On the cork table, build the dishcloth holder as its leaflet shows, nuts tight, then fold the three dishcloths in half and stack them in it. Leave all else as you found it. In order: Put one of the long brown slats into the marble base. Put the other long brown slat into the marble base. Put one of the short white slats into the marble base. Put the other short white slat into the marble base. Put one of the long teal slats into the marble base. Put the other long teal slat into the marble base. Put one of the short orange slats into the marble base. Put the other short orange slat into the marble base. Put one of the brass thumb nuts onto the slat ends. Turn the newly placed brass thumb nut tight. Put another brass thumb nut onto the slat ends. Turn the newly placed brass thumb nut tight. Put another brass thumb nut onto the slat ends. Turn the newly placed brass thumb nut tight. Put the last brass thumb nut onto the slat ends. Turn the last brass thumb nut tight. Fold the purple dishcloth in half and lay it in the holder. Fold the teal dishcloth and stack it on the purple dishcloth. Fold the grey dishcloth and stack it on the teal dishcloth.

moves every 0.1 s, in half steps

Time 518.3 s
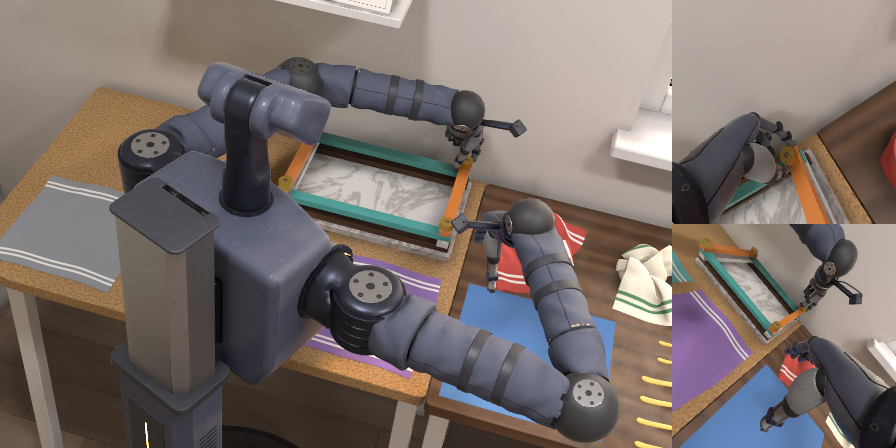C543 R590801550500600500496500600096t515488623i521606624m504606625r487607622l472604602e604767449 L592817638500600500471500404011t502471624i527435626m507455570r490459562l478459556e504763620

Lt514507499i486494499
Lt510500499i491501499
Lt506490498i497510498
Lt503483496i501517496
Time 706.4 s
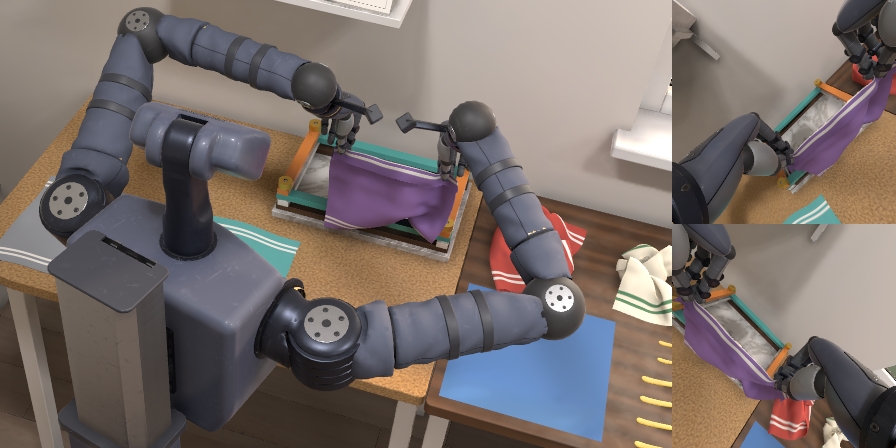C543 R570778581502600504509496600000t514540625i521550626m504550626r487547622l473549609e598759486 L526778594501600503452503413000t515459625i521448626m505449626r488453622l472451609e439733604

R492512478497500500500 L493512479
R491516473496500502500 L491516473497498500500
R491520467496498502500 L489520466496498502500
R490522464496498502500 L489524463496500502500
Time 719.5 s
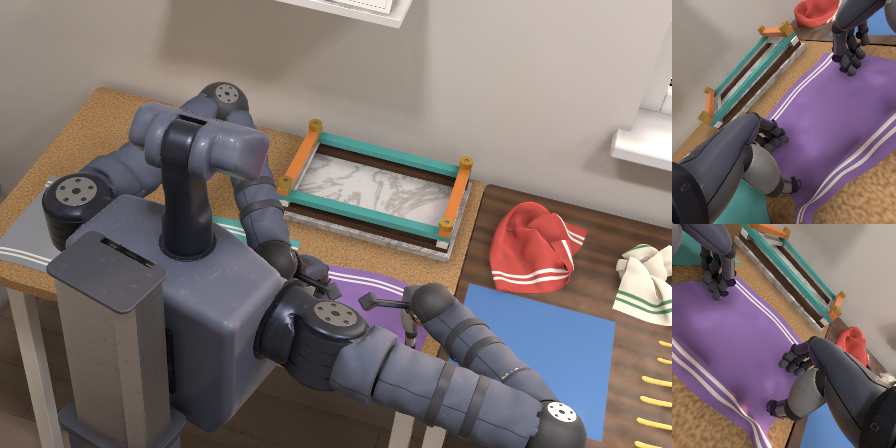C543 R559835537501600502507498600050t514508624i521573626m504574625r487575622l473574609e593773441 L514835551501600502450502413053t514492624i521424626m504423626r488426622l473422609e471764598

Ri500494500m500495500r500494500l500495500 Li500506500m500505500r500506500l500504500
Rt501506500i500494500m500495500r500494500l500495500 L499506502i500506500m500506500r500505500l500504500
Rt501507500i500494500m500495500r500494500l500495500 Li500506500m500506500r500506500l500504500
Rt501502500i500494500m500495500r500494500l500495500 Li500507499m500506499r500506500l500504500
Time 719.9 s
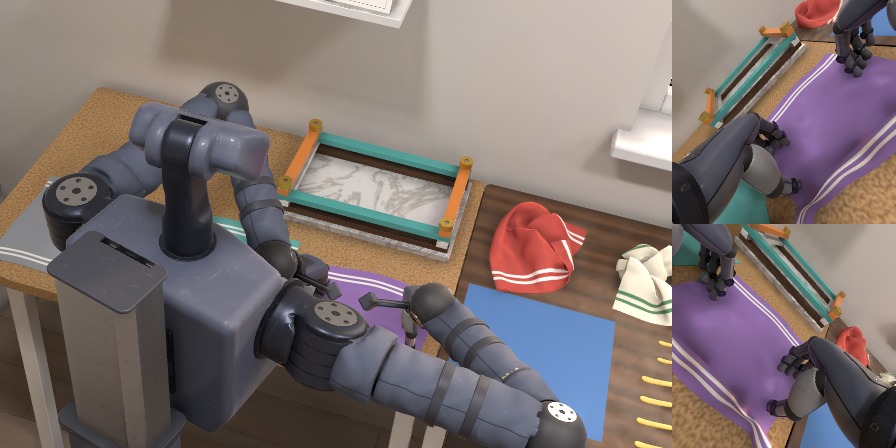C543 R559835537501600502507498600043t514509624i521566626m504568626r487567622l473568609e593773441 L514835551501600502451502413050t514493624i521431626m504426626r488432622l473426609e471764598

R502502501i500494500m500494500r500494500l500495500 Li500507499m500501499r500506500l500505500
Ri500494500m500494500r500494500l500495500 Li500506499r500506500l500505500
Ri500494500m500494500r500494500l500495500 L500504500i500504500r500506500l500505500
R502504501i500494500m500494500r500494500l500495500 Li500503500r500506500l500505500
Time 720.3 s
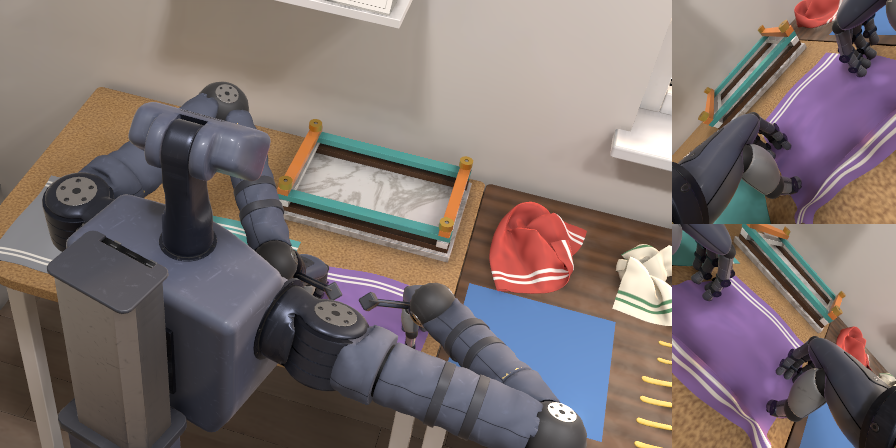C543 R559835537501600502507498600037t514508624i521559626m504561626r487560622l473562609e593773441 L514835551500600502450502413045t514492624i521438625m504427625r488440622l473432609e471764598

Ri500494500m500494500r500494500l500495500 Li500503500r500506500l500505500
R500504500i500493499m500494499r500494500l500495500 L499506502i500504500r500506500l500505500
Ri500493499m500493499r500494500l500495500 Lr500506500l500505500
Ri500494499m500493499r500494499l500495500 Li500504500r500506500l500505500
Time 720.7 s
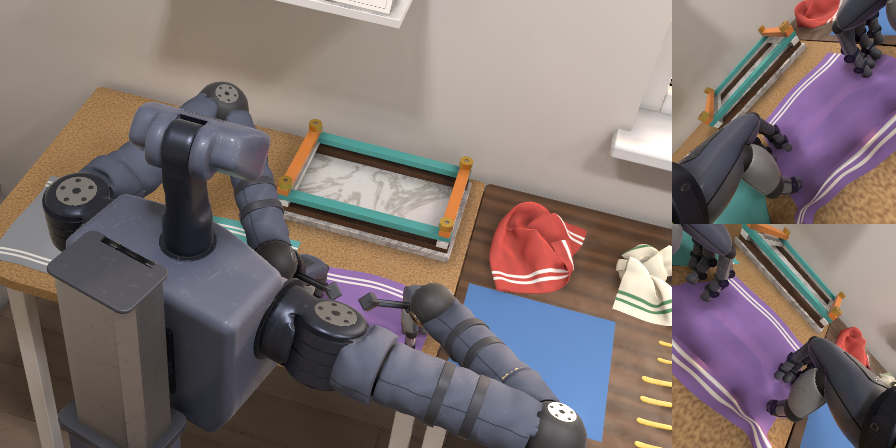C543 R559835537501600502507498600029t514509624i521551625m504554625r487552622l473556609e593773441 L514835551501600502451502413044t514493624i521441625m504427625r488447622l472439609e471764598

Ri500495499m500495500r500494499l500495500 Li500505500r500506499l500505500
R502506501m500495500l500495500 Lr500505499l500506500
Rm500495500r500497500l500495500 Ll500506500
Rt501520499i499497499m500498499 L498506499t501483500i500506498m500503500r500489500l500496500
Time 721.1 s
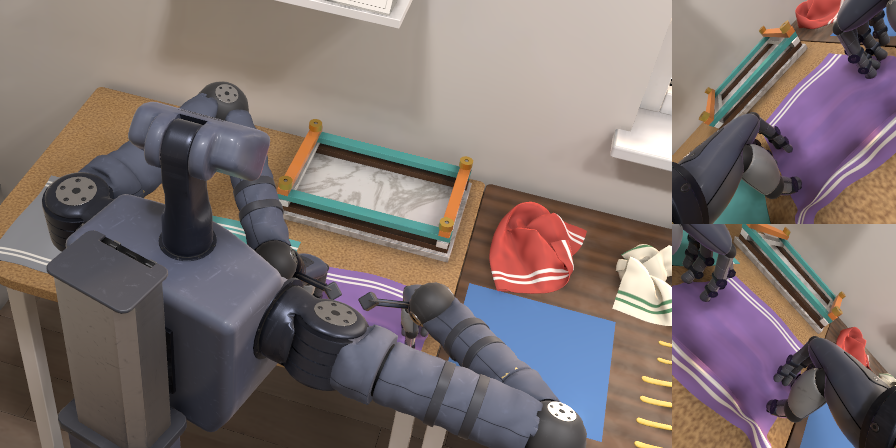C543 R559835537501600502507498600025t514508624i521547624m504549626r487547621l473550609e593773441 L514835551501600502451502413043t514493624i521443626m504427625r487453621l472446609e471764598

R501504498t502532495i499491496m500495496 Lt502471497i499512495m500506499
Rt503541491i498486494m501492495 Lt503463493i499517493m500509498r500491500l500495500
Rt503534491i498488494m501492497 L502504504t503465492i499514495m500509498r500500501l500501500
Rt503523492m501493498 Lt502478493i499510497m500509498r500505500l500505500
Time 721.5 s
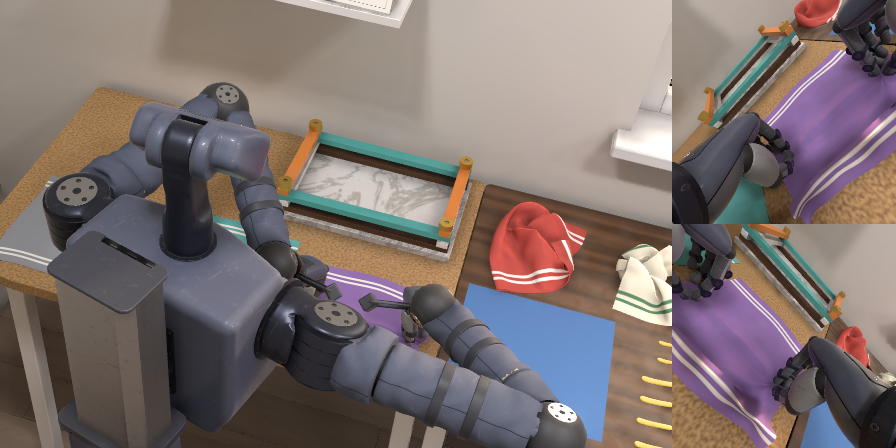C543 R559836537501600502507498600000t515529623i521543623m505543623r487547621l473549609e593774441 L514836551501600502450502413003t515464621i521454622m504436623r487443622l472441609e471764598

R502504501t503525492 L500502500i499511497m500507499r500506500l501506500
L500504500t502485495i499513495m500506500r500506500l501507500
Rt503525491 L499506502t503484494m500505500r500506500l500506500
L500508500t504482493m501506499r500505500l500505500
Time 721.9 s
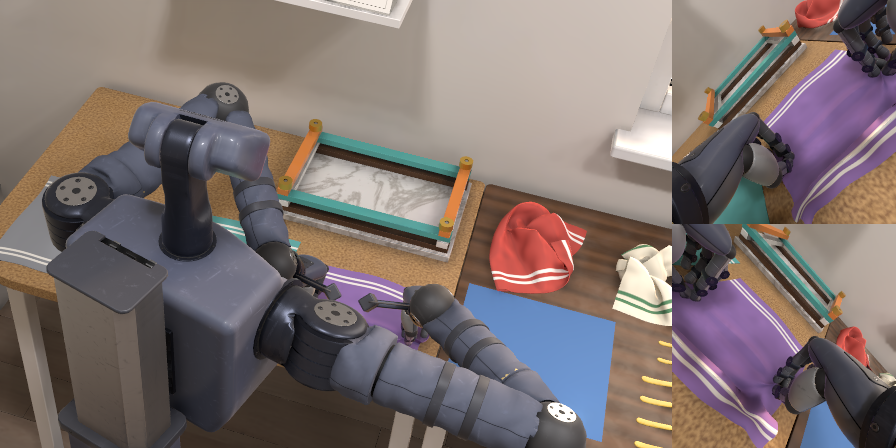C543 R559836537501600502507498600000t515530623i521544624m507543623r487547621l473549609e593773441 L514836551501600502451503413000t514464622i521456623m504443623r487450622l472449610e471764598

Lt504480493i499512494m501506499
Lm500505499
L501506498t504480492i498512494r500501500
R500506503 Lm500502500
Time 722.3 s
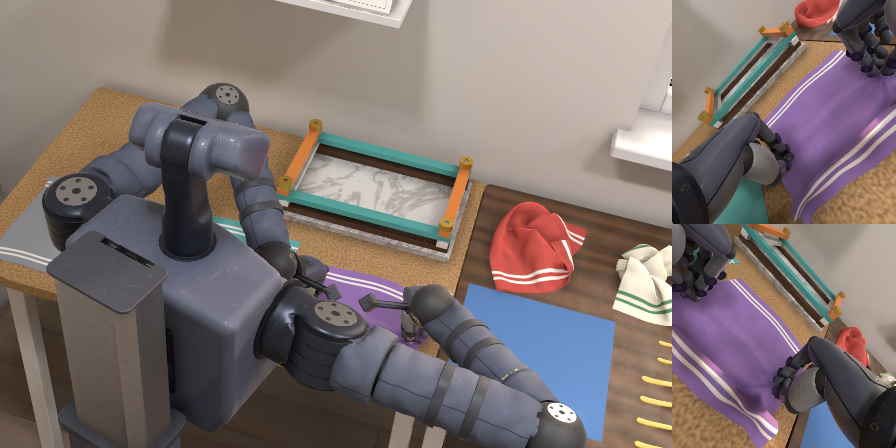C543 R559836537501600502507498600000t515530623i521544624m507543623r487547621l473549609e593773441 L514836551501600502451502413000t513462622i520456624m504449622r487453622l472451610e471764598

hold
R502504501t503525491 Lt505480492m500502500
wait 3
R502506501 Lt505480492
Lm500501500
hold
hold
L500506503t505480491
Lm500502499
R502504501
hold
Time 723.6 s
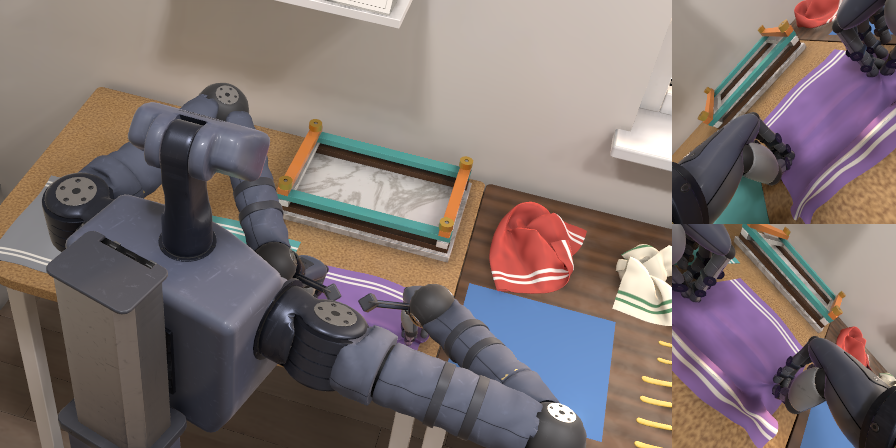C543 R559836537501600502507498600000t515530623i521545624m507543623r487547621l473549609e593773441 L514836551501600502450502413000t513461622i521456624m504451622r487453622l472451610e471764598

Rm498496498
R500506503
hold
Rt503525491
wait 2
R503502502 L500500503t504484494i498508496m500498501r500496501l499497501
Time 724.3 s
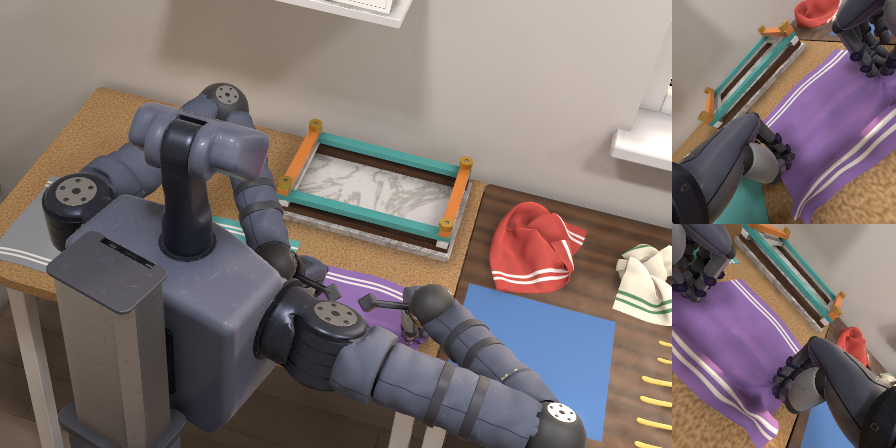C543 R559836537501600502507498600000t515530623i521545624m503543623r487547621l473549609e593774441 L514836551501600502450502413000t513461622i521456624m504451622r487453622l472451610e471764598

R502496504 L500494503t503503500i500490502m500489502r499484502l496486503
R502492504t503525491 L502488501t502525503i502467504m499471504r499468502l498469502
R500490503t503525491 L500486500t502533503i501464502m500468503r500468500l501469499
R500488500 L498486499i500474500m501474501r501480498l502478498
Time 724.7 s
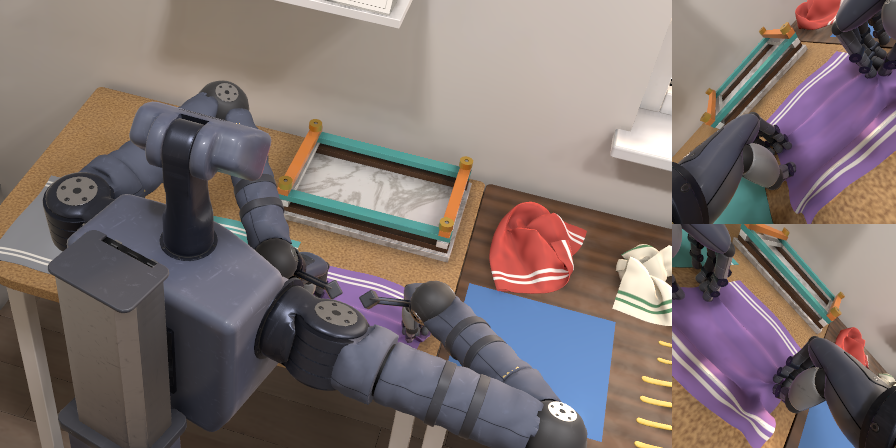C543 R559834538501600502507498600000t515532623i522546624m503543624r487547621l473549609e593773441 L514834551501600502450502413035t515478625i522429628m503427626r486426624l469423612e471763598

R500490500 L500486500i499485498m501485499r501491498l503492498
R502490501 L500486500m500494499r501494499l502495499
R500490503 L500488500m500498500r500495499l501495498
L500492500
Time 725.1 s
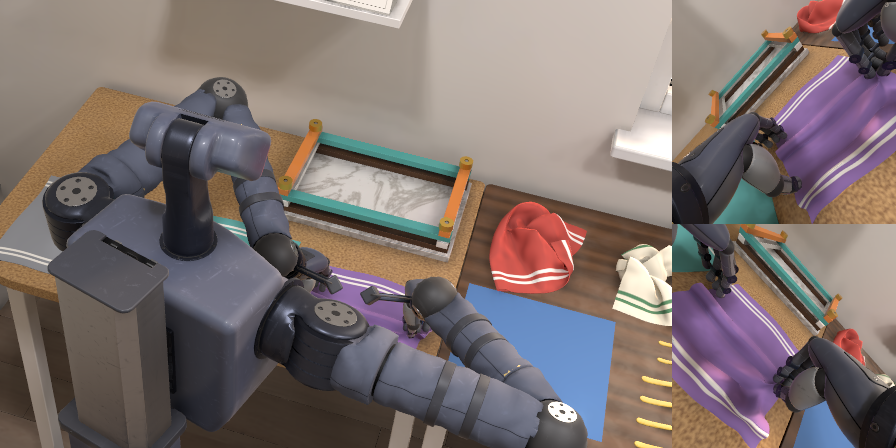C543 R560832538501600502507498600000t514533623i522546624m503544624r487547621l473549609e593773441 L514831551501600502450502413064t514493625i521414626m504413625r488414622l473414610e470761598

Ll500497499
hold
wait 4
L500502500
L500504503
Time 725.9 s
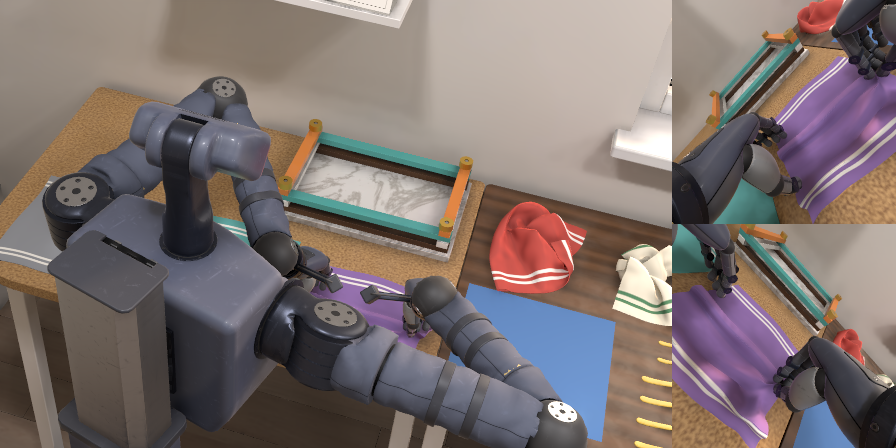C543 R560832538501600502507498600000t514533623i522546624m503544624r487547621l473549609e593773441 L514831551501600502450502413064t514493625i521414626m504413626r487413621l473411609e470761599

L503504505
L505506507
L503508505
L502510504
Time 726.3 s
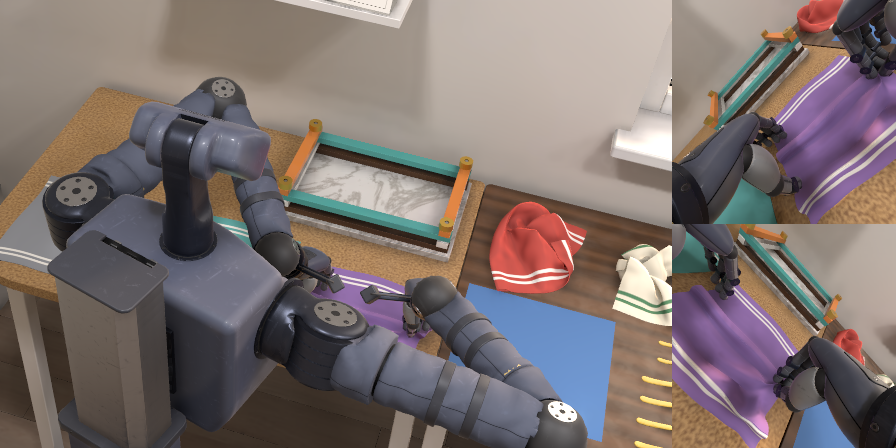C543 R560832538501600502507498600000t514533623i522546624m503544624r487547621l473549609e593773441 L515832552501600502450502413064t514493625i521414626m504413626r487413621l473411609e470762599

L500510503
L502510501
L500508500
L500504500
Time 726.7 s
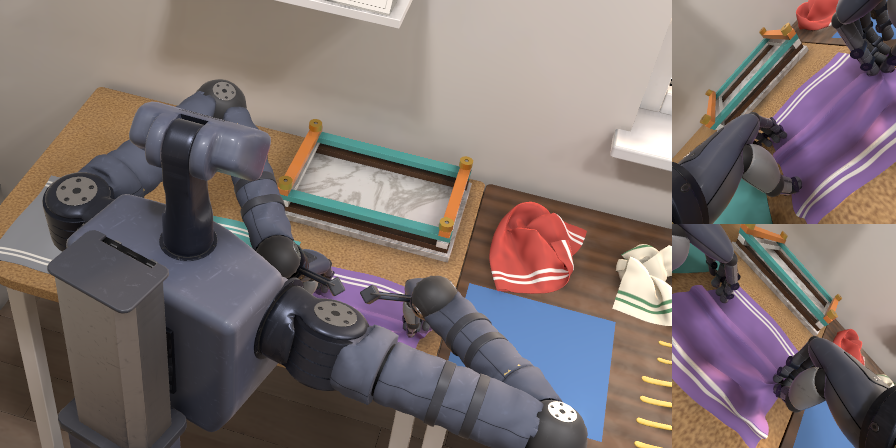C543 R560832538501600502507498600000t514533623i522546624m503544624r487547621l473549609e593773441 L515834552501600502450502413064t514493625i521414626m504413626r487413621l473411609e470763599

hold
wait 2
L500502500
L500504500
L500506500
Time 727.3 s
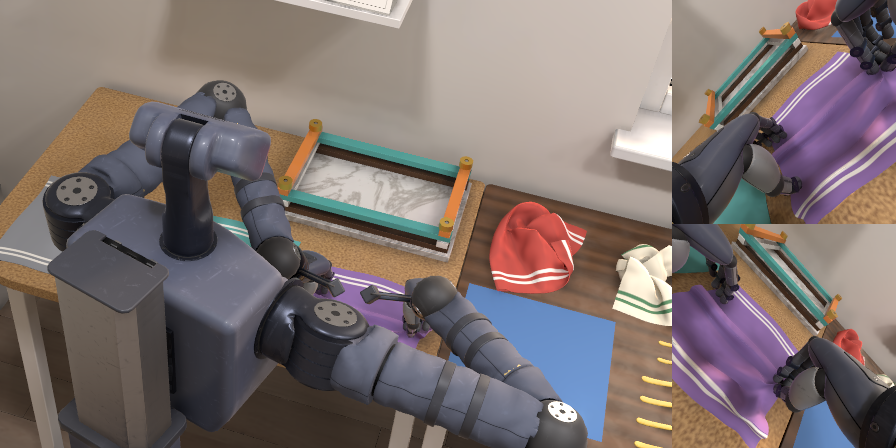C543 R560832538501600502507498600000t514533623i522546624m503544624r487547621l473549609e593773441 L515835552501600502450502413064t514493625i521414626m504413626r487413621l473411609e470764599

hold
L498504499
hold
L500504500t501500500
hold
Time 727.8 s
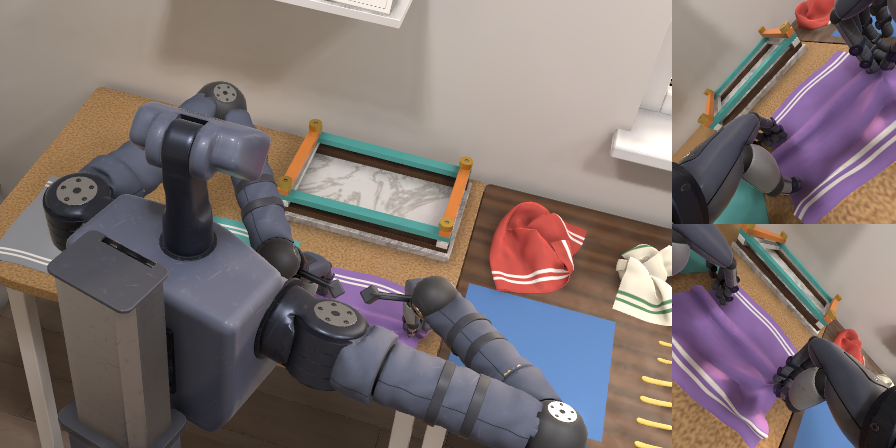C543 R560832538501600502507498600000t514533623i522546624m503544624r487547621l473549609e593773441 L515835552501600502450502413064t514493624i521414626m504413626r487413621l473411609e470764599

L499504502
hold
hold
Lt501496500i500503500m500504500r500504500l500504500
L498506499t501488500i500511500m500512500r500512500l500512500
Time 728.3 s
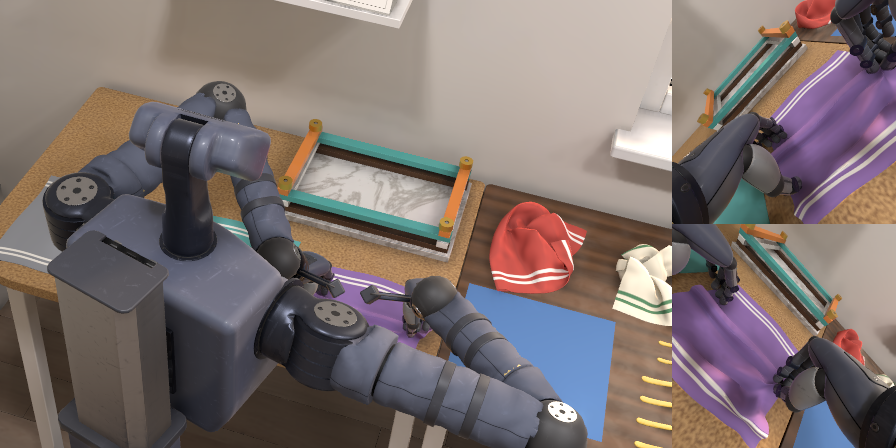C543 R559832538501600502507498600000t514533623i522546624m503544624r487547621l473549609e593773441 L515835552500600502450502413062t515493624i521415626m504415626r487415621l473414609e470764599

Lm500512500r500512500
Li500511500m500512500r500512500l500510500
L500506503t501501500m500512500r500505500l500504500
Li500507500m500506500r500505500l500505500
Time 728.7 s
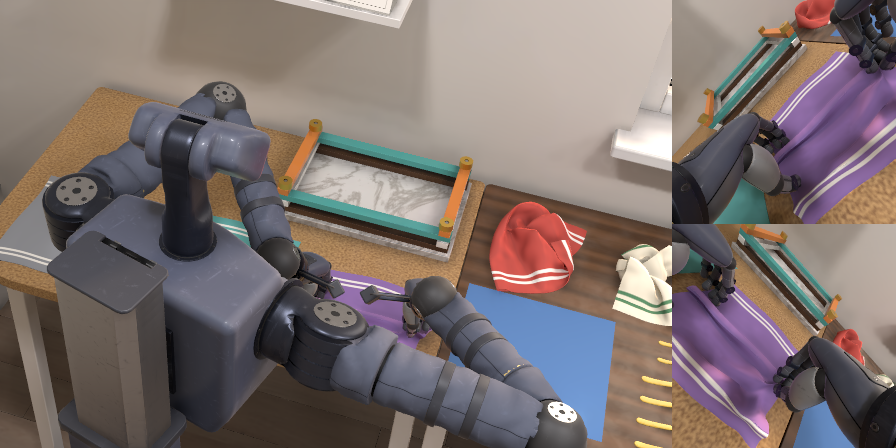C543 R559832538501600502507498600000t514533623i522546624m503544624r487547621l473549609e593773441 L515835552501600502450502413049t514491625i521428626m504426626r487428621l473426609e470764599

Lt501495500i500504499m500503499r500505500l500506500
Lt501481498i500509498m500505498r500505500
Lt502468495i500514496m500508497l500504500
L499504502500500500500t503464492i500515495m500509497r500503500l500503500
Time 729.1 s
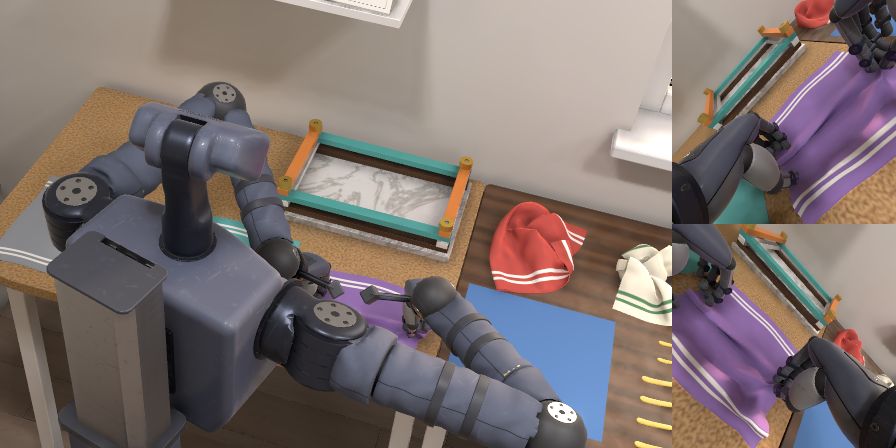C543 R559832538501600502507498600000t514533623i522546624m503544624r487547621l473549609e593773441 L515836552500600502450502413023t515474623i521440623m504433624r487433621l472432609e470764599

Lt503470492i499514496m500510498r500506500l500506500
L500504503t501483494i499511497m500509499r500508500l500508500
L498504499t500494499i500508500m500507500r500508500l500508500
L498506499t500498500i500505500r500507500l500506500
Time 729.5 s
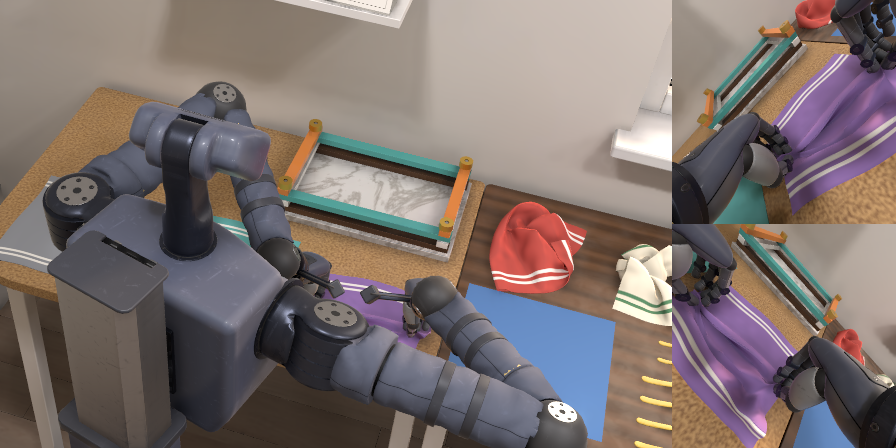C543 R559832538501600502507498600000t514533623i522546624m503544624r487547621l473549609e593773441 L515836553501600502450502413004t516462620i521446623m504439624r487442621l472440609e470764599

R500500500 Lt500501501i500504500m500505500r500506500l500505500
Lt499503501i500503500m500505500r500506500l500505500
Lt499505502i500502501l500504500
Lt499505502i500501501m500504500l500503500
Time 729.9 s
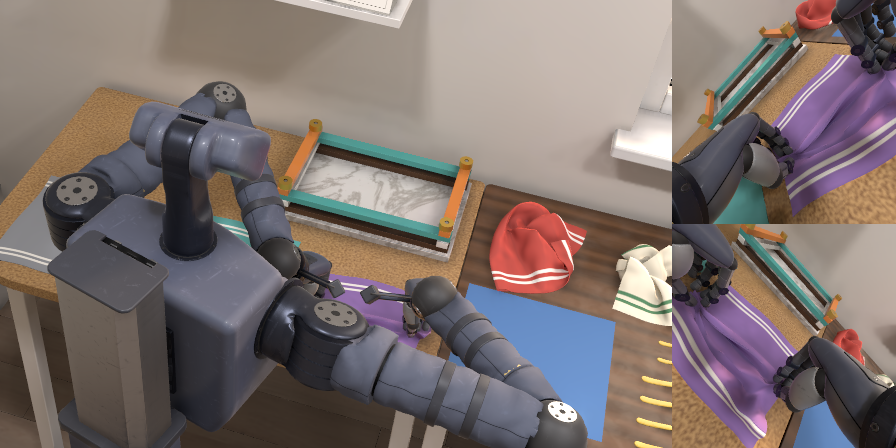C543 R560832538501600502507498600000t514533623i522546624m503544624r487547621l473549609e593773441 L516836553501600502450503413006t516466622i521448624m504441624r487448622l472446610e470764599

Lt499504502r500502500l501502500
Lm500503500l501502500
L495506496t500502501r500502500
Ll500502500
Lm500504500
Lt500502500
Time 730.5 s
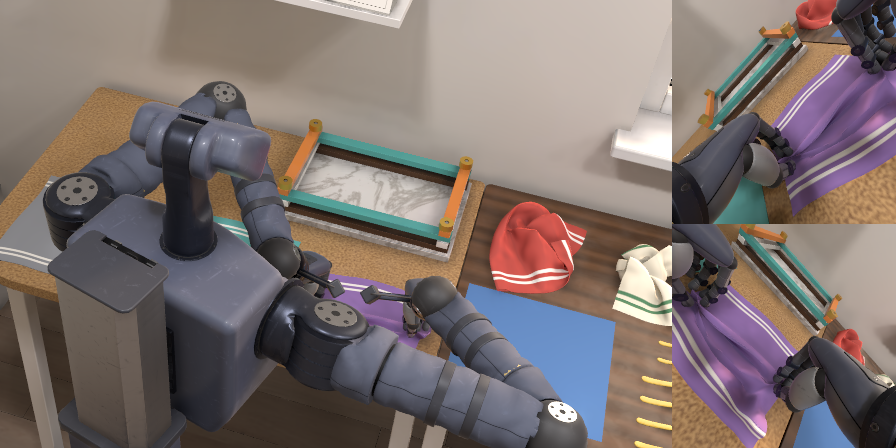C543 R560832538501600502507498600000t514533623i522546624m503544624r487547621l473549609e593773441 L516835553501600502450503413010t515470624i521448624m504442625r487451622l472449610e470764599

Lr500501500
Li500500501
hold
L500500500500500500500m500503500
L498500499t500504501i501493501m500497500r500492501l498493501
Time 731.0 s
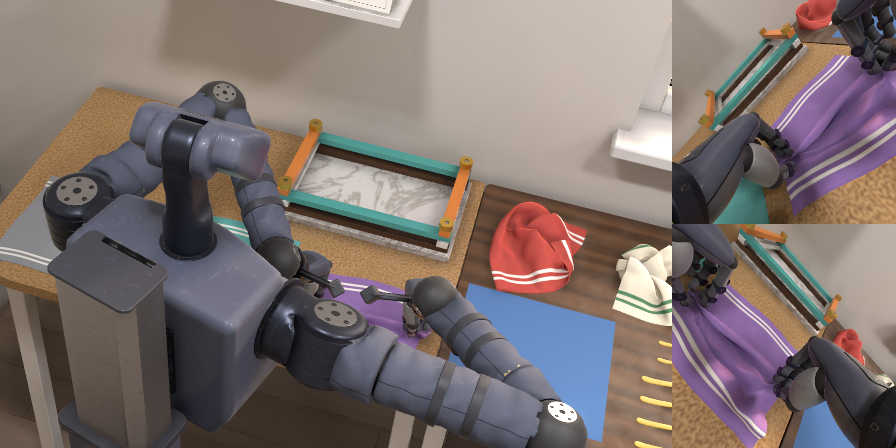C543 R560832538501600502507498600000t514533623i522546624m503544624r487547621l473549609e593773441 L516835553501600503450503413010t515471624i521448625m504444625r487451622l472449610e470764599

L497498498499500502500t500510501i501482501m500485501r499482502l498484502
L497492498t500514501i500475500m500481500r500471501l499475501
L498486499t500512500r501479500l501478499
L500484500i500487499m500489499r501489498l501488499
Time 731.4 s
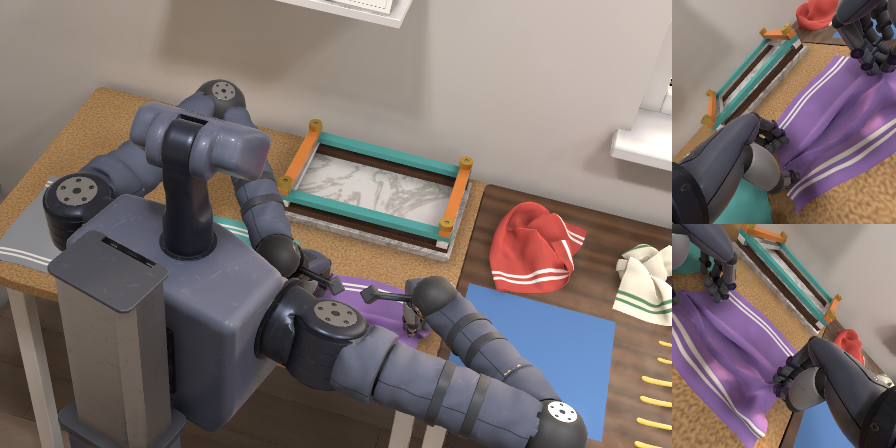C543 R560832538501600502507498600000t514533623i522546624m503544624r487547621l473549609e593773441 L515833552500600502450502413044t515484625i521424626m504425626r487424623l471424611e470763599

L502484504r501494499l502492498
L502488507i500498500r500496499
L502492507
L503496510
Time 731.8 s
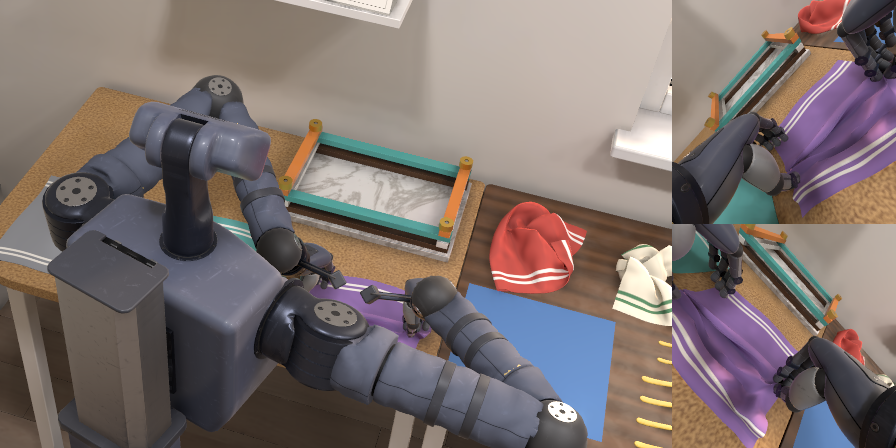C543 R560832538501600502507498600000t514533623i522546624m503544624r487547621l473549609e593773441 L516831554500600502450502413051t515486624i521421625m504420625r488420622l473418609e468762600

L503498510
hold
hold
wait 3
L500502497t500494500i500505500m500505500r500505500l500505500
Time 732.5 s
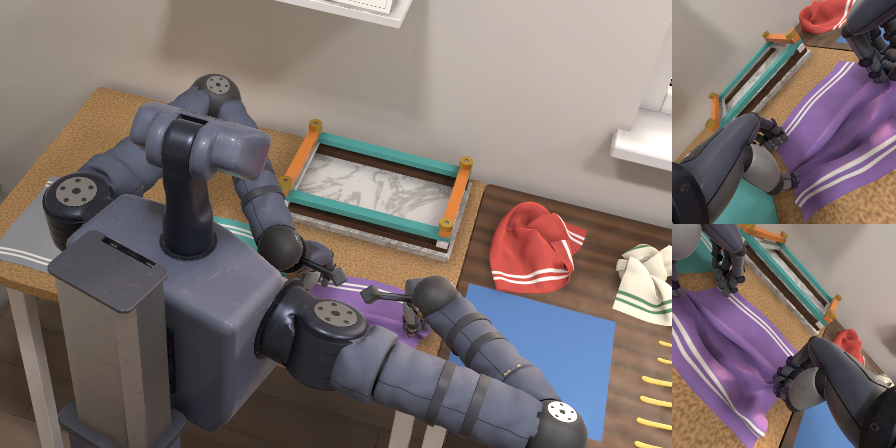C543 R560832538501600502507498600000t514533623i522546624m503544624r487547621l473549609e593773441 L516831555500600502450502413050t515486624i521421625m504420625r488420621l473418609e467761601

L498502496
L498500493t500494500i500505500r500505500l500505500
L496500492t500496500i500505500m500505500r500505500l500505500
L497502490t500499500i500501500m501500500
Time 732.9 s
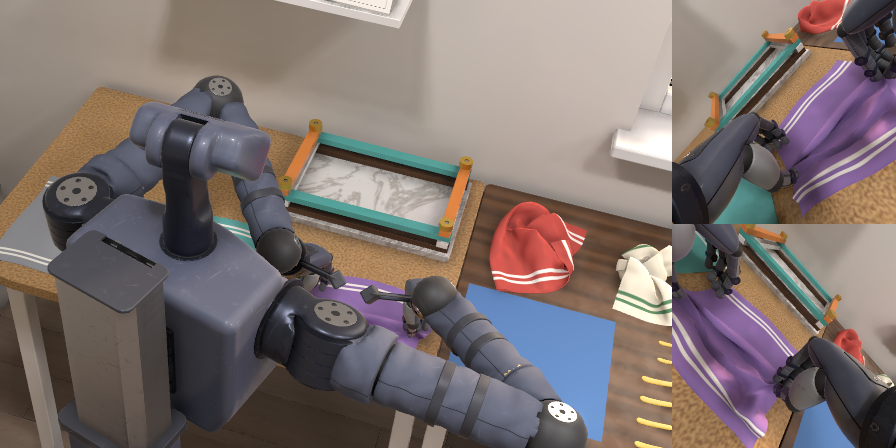C543 R560832538501600502507498600000t514533623i522546624m503544624r487547621l473549609e593773441 L515831553500600502450502413037t515479624i521428625m504427625r488427622l473425609e468762600

L499504492t500492499i500505500m500502500
L499508494t500498500i500501500m500502500
L500512497t500492499i500505499
L498512499t500502500i500499500
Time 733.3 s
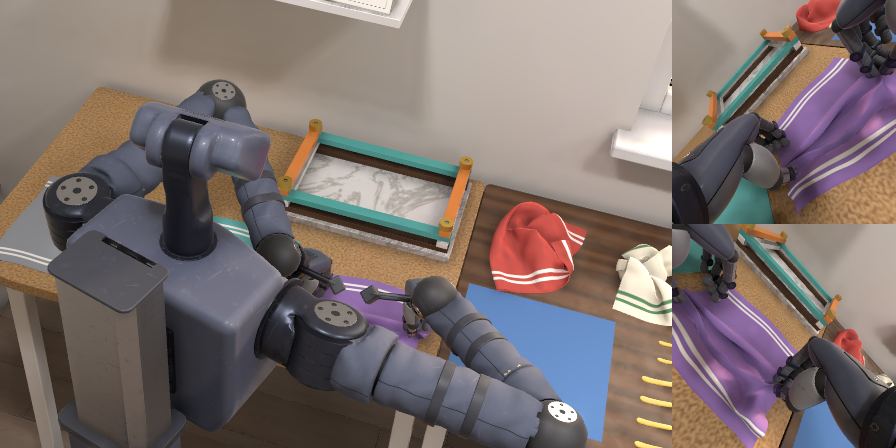C543 R560832538501600502507498600000t514533623i522546624m503544624r487547621l473549609e593773441 L515833552500600502450502413029t515474624i521431625m504429625r488428621l473427609e470763599

L498510499i500499500
L500506500
L500504500
hold
